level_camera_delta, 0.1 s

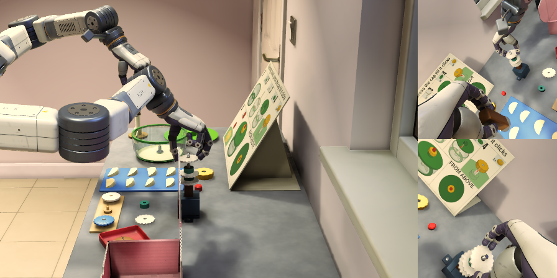R -49 569 1468, 0 100 0, 96 0 28, 45, tips 15 15 125, 23 75 126, 6 75 125, -10 42 59, -22 40 54. L -207 470 1689, 0 100 0, -92 0 40, 18, tips 15 -30 124, 24 -63 125, 6 -63 125, -10 -43 56, -22 -42 51. Base. Camera 736, 0 34 94, 100 0 0

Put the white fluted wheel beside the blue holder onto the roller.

R500518500500500500485t500504500i500498500m500498500r500500500l500500500 L500500500500500500485t502482494i498510496m500508497r500500500l500500500 B500500500
